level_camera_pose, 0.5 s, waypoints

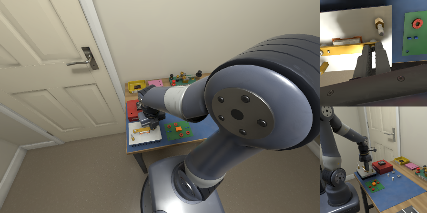R -35 551 293, 1 100 0, 93 -1 38, 9. Base. Camera 624, 0 80 60, 100 0 0
R491638323501600500593499538009 B500500500

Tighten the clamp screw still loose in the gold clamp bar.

R491638324501600500576500435000
